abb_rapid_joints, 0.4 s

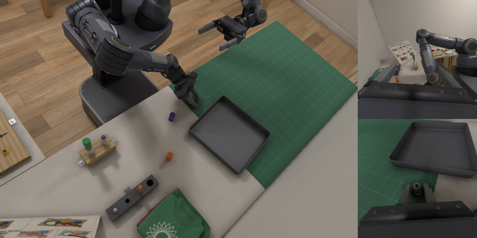R joints 6 67 35 112 33 -49 109, 526 38 798, 68 32 -66, 42 -91 0, 32. L joints 9 28 1 95 60 86 44, 457 79 1099, -10 -99 -11, -97 12 -22, 110. Torso joints 474. Base. Camera 816 -561 1726, -25 44 -86, 65 73 18
T_ROB_R: MoveAbsJ [6.2,66.9,34.7,112.2,33.1,-48.8,109.0], vmax, fine, tool0;
T_ROB_R: g_MoveTo 32.5;
T_ROB_L: MoveAbsJ [8.7,28.3,1.3,94.8,60.0,86.3,43.8], vmax, fine, tool0;
T_ROB_L: g_MoveTo 110.0;
Set_torso [473.6];
Set_base [0.0,0.0,0.0];

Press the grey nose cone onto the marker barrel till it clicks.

T_ROB_R: MoveAbsJ [6.2,67.0,34.7,112.4,32.6,-49.4,109.1], vmax, fine, tool0;
T_ROB_R: g_MoveTo 0.5;
